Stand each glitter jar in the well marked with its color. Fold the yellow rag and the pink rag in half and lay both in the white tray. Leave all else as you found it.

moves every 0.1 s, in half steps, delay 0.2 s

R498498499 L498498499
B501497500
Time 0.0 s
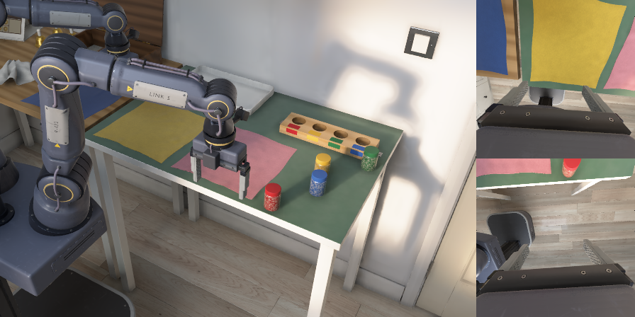C538 R491681454500600501588501452110e414605456 L413686569500600500588500452110e340613544

B505490500
B510479499
B515468499
B520458498
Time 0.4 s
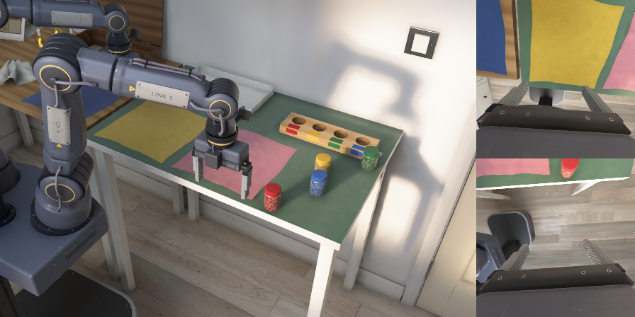C538 R494681453500600501588500452110e419605456 L417686569500600500588500452110e344613544

L501500498 B523450498
B526444498
B528440498
B530437497
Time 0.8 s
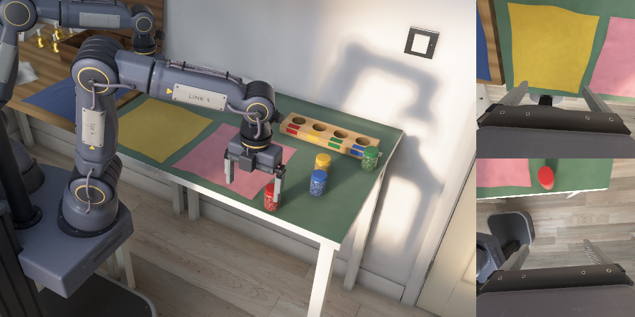C538 R516681451500600501588501452110e440605454 L439686567500600500588500452110e366613543

B529438497
B529437498
B527441498
B524448498
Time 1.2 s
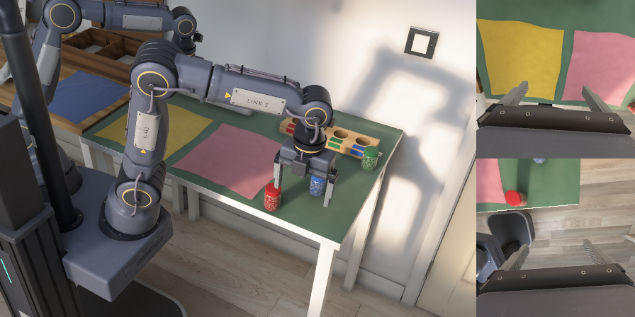C538 R545681448500600501587501451110e468605452 L468686565500600500587500451110e395613541

B521456498
R491494500 B517463499
B512473499
B507485499
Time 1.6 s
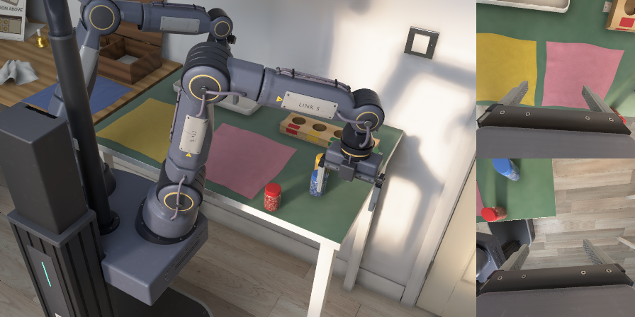C538 R566681446500600501587501451110e489605450 L490686563500600500587500451110e416613539

hold
hold
hold
hold
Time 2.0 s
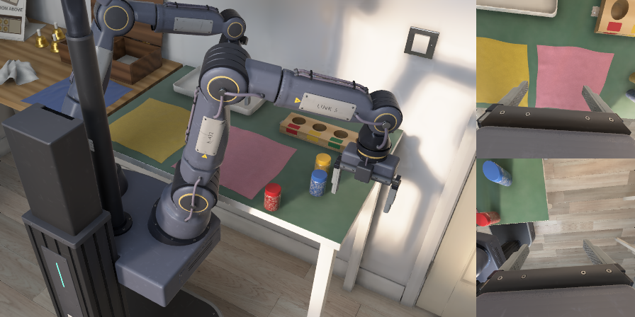C538 R569681445500600501587501451110e493605450 L494686562500600500587500451110e420613539

hold
hold
hold
R483506514503500499460 L477498507
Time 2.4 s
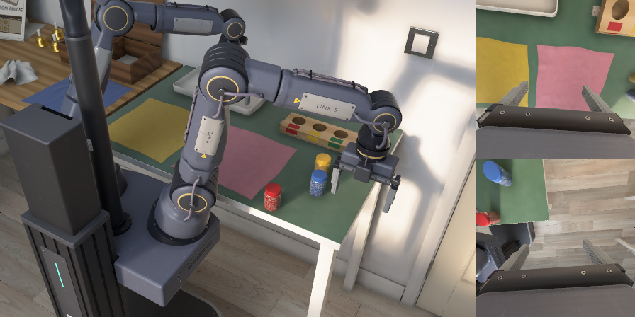C538 R570681445500600501587501451110e493605450 L494686562500600500587500451110e421613539

R466514531505500498500 L452498518
R446520550507500494500 L424498527
R435526561508500493500 L408498533
R428530566510500493500 L400500536
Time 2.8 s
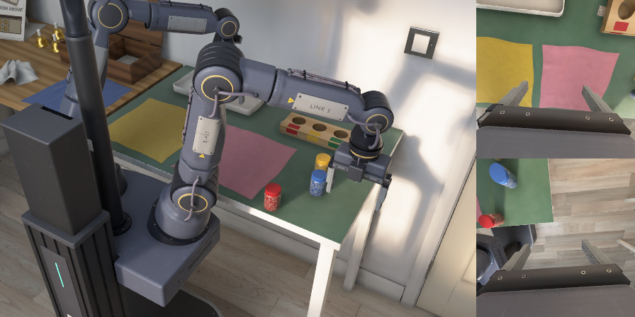C538 R564684451501600504587501450090e487604449 L486686565500600500587500451110e414611540

R427532570511500494500 L397500539
R427532570511500494500 L397498539
R427532570511500494500 L397498539
R425532569511500494500e441504495 L397498539
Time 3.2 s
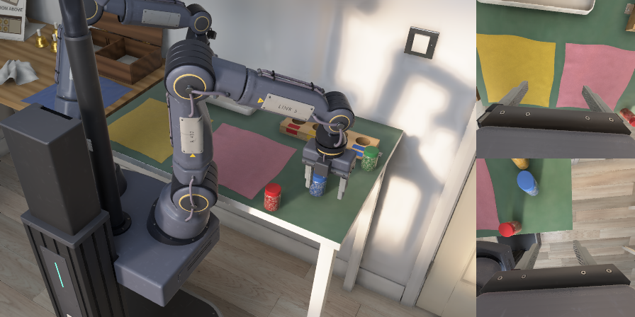C538 R550691466506599511587500450070e474604448 L466686573500600500587500451110e397607540

R427532570512500492500e443506496 L395498538
R431530565511500494500e450508493 L398498537
R434528563511500494500 L397500539
R449522549509500495500 L397500539
